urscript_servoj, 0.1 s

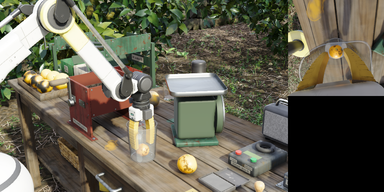R joints 88 59 143 0 90 -92, 46 -628 873, 0 0 -100, 6 -100 0, 53. Torso joints 217. Camera -1036 99 1545, 78 -53 -34, -57 -82 -3
servoj([1.5440, 1.0254, 2.4941, -0.0035, 1.5736, -1.6045])
rq_move(133)
set_torso([0.217])

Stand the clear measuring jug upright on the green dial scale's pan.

servoj([1.5441, 0.9431, 2.4321, -0.0034, 1.5729, -1.6045])
rq_move(106)
